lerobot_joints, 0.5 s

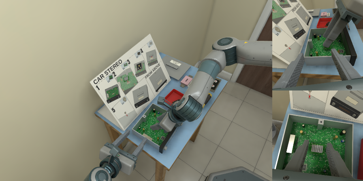R joints 69 12 -92 104 -141 91 94, 615 41 50, 49 -1 -87, -3 -100 0, 46. L joints 34 37 -28 86 102 -74 114, 641 168 99, 9 -88 -47, -99 -10 0, 70. Torso joints 712. Base. Camera 406 423 815, 40 -50 -77, -82 -56 -7
{"right_j1.pos": 69.5, "right_j2.pos": 11.6, "right_j3.pos": -92.2, "right_j4.pos": 103.6, "right_j5.pos": -140.8, "right_j6.pos": 91.0, "right_j7.pos": 94.4, "right_grip.pos": 36, "left_j1.pos": 34.3, "left_j2.pos": 36.9, "left_j3.pos": -27.9, "left_j4.pos": 85.9, "left_j5.pos": 101.8, "left_j6.pos": -74.2, "left_j7.pos": 113.8, "left_grip.pos": 55, "t1.pos": 711.7, "forward.pos": 0.0, "left.pos": 0.0, "turn_left.pos": 0.0}

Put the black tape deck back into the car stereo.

{"right_j1.pos": 72.8, "right_j2.pos": 21.1, "right_j3.pos": -88.6, "right_j4.pos": 116.7, "right_j5.pos": -136.2, "right_j6.pos": 95.8, "right_j7.pos": 94.5, "right_grip.pos": 46, "left_j1.pos": 34.3, "left_j2.pos": 36.9, "left_j3.pos": -27.9, "left_j4.pos": 86.0, "left_j5.pos": 101.7, "left_j6.pos": -74.1, "left_j7.pos": 113.8, "left_grip.pos": 55, "t1.pos": 711.8, "forward.pos": -0.1, "left.pos": 0.0, "turn_left.pos": 0.0}
